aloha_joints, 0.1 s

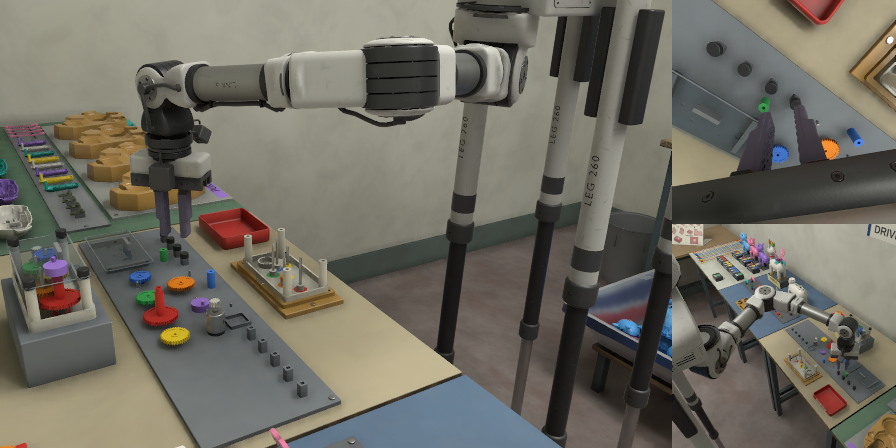R joints -33 97 97 98 84 82 67, 745 -139 60, 0 0 -100, -76 66 0, 22. Torso joints 618. Base. Camera 1036 792 457, -50 -78 -38, -85 53 3
[-0.584, 1.688, 1.696, 1.718, 1.469, 1.428, 1.167, 0.20, 0.618, 0.000, 0.000, 0.000]

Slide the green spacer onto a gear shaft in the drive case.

[-0.536, 1.659, 1.719, 1.660, 1.497, 1.407, 1.243, 0.20, 0.618, 0.000, 0.000, 0.000]
